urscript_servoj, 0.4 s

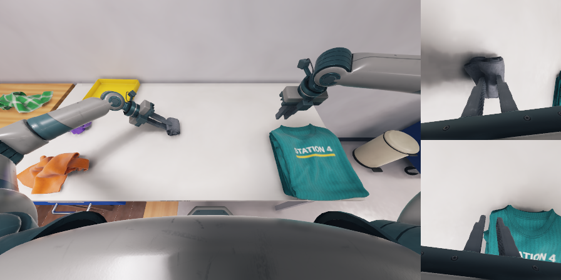R joints 102 61 -106 128 77 -77 68, 537 -309 974, 25 0 -97, 1 -100 1, 24. L joints 55 59 -71 104 95 -53 49, 586 226 845, 15 -60 -79, 20 -76 62, 24. Torso joints 715. Base. Head 0 57. Camera 125 0 1426, 54 0 -84, 0 -100 0
servoj([1.7829, 1.0655, -1.8511, 2.2344, 1.3476, -1.3374, 1.1886]) # right
rq_move(207) # right
servoj([0.9670, 1.0218, -1.2343, 1.8195, 1.6533, -0.9202, 0.8503]) # left
rq_move(207) # left
set_torso([0.715])
set_base([0.000, 0.000, 0.0000])
set_head([0.0005, 0.9997])

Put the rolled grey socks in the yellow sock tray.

servoj([1.0611, 1.0491, -1.2320, 1.8805, 1.6154, -1.0539, 0.9563]) # left
rq_move(189) # left
set_base([0.000, 0.000, 0.0004])
set_head([-0.0007, 0.9990])
